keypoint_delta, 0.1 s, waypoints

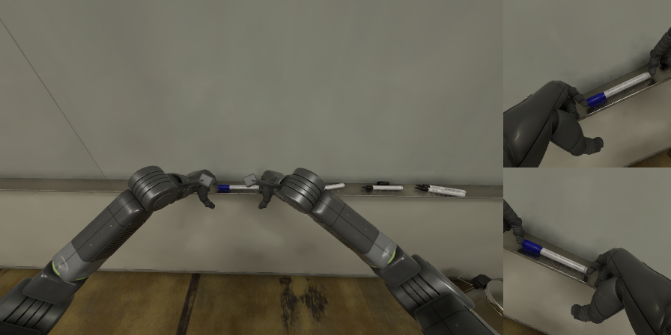R 32 394 386, -30 93 20, 3 -20 98, 39, tips 15 9 125, 14 84 125, 6 43 74, -10 40 66, -22 39 60. L -123 392 387, 30 94 18, -2 20 -98, 40, tips 15 -9 125, 15 -84 126, 7 -44 74, -10 -40 66, -21 -39 60. Base. Head 0 21. Camera 1205, 0 59 81, 100 0 0

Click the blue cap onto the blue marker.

R496500509501500504501501495t500501500i500500500m500500499r500500500l500500500 L502501510501498504501499495t500500500i500501500m500500499r500500500l500500500 B500500500 E497502
